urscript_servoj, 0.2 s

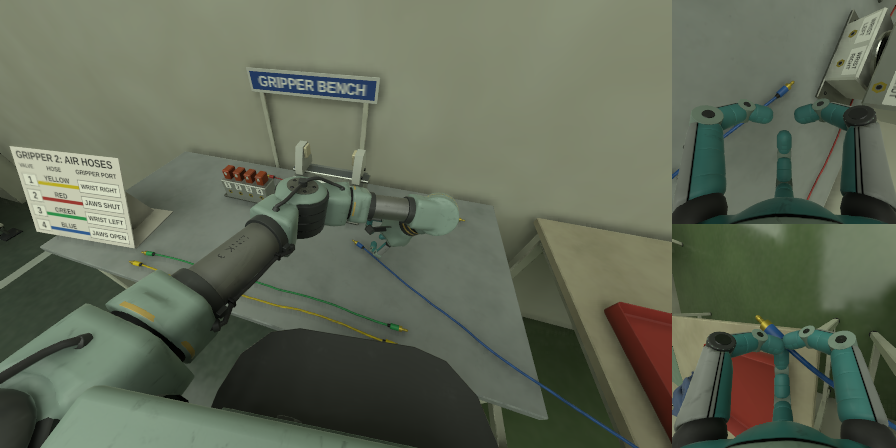R joints 74 111 -108 132 98 -118 20, 79 -596 100, -40 -42 -81, 56 59 -58, 2, tips 0 -8 129, 9 2 134, -9 2 134. L joints 81 -10 -98 69 107 -132 1, 547 -38 106, 34 46 -82, 49 66 57, 27, tips 0 21 132, 19 -11 133, -19 -11 133. Torso joints 408. Base. Camera 104 8 623, 68 11 -73, 15 -99 0
servoj([1.2963, 1.9350, -1.8810, 2.2982, 1.7087, -2.0512, 0.3500]) # right
rq_move(251) # right
set_thumb([0.000, -0.008, 0.129]) # right
set_index([0.009, 0.002, 0.134]) # right
set_middle([-0.009, 0.002, 0.134]) # right
servoj([1.4070, -0.1820, -1.7177, 1.2021, 1.8654, -2.3112, 0.0208]) # left
rq_move(207) # left
set_thumb([0.000, 0.021, 0.132]) # left
set_index([0.019, -0.011, 0.133]) # left
set_middle([-0.019, -0.011, 0.133]) # left
set_torso([0.408])
set_base([0.000, 0.000, 0.0000])

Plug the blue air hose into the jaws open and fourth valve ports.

rq_move(255) # right
set_thumb([0.000, -0.004, 0.127]) # right
set_index([-0.005, -0.003, 0.123]) # right
set_middle([0.006, -0.003, 0.122]) # right
servoj([1.3758, -0.1760, -1.7111, 1.1759, 1.8082, -2.2845, -0.0208]) # left
set_middle([-0.020, -0.011, 0.133]) # left
set_base([0.000, 0.000, 0.0001])
